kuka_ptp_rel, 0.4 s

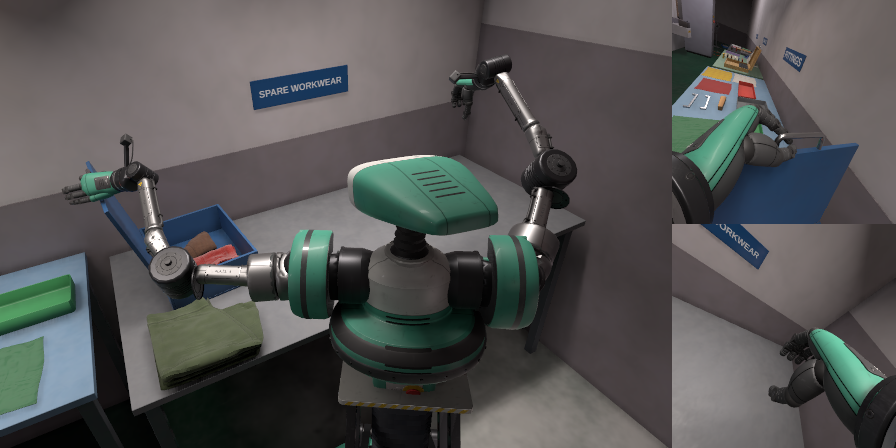R joints 122 27 -76 51 -97 74 -172, 674 -170 537, 25 4 -97, 92 30 25, 52, tips 15 13 124, 21 80 125, 4 81 125, -13 81 122, -27 83 109. L joints 111 99 -82 72 22 -64 119, 342 892 432, 62 61 -49, 62 -77 -17, 34, tips 21 -39 125, 21 -55 126, 4 -120 123, -14 -118 118, -31 -110 98. Torso joints 266. Base. Camera -696 46 1003, 83 12 -55, 11 -99 -4

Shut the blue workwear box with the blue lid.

R: PTP_REL {A1 0.02, A2 0.03, A3 0.00, A4 0.11, A5 -0.02, A6 0.02, A7 0.08}
R: GRIP(52.3)
L: PTP_REL {A1 -0.99, A2 -0.69, A3 -0.01, A4 3.83, A5 -2.22, A6 -3.55, A7 2.12}
L: GRIP(33.1)
L: SET_index({index_x 0.0, index_y 2.4, index_z -0.9})
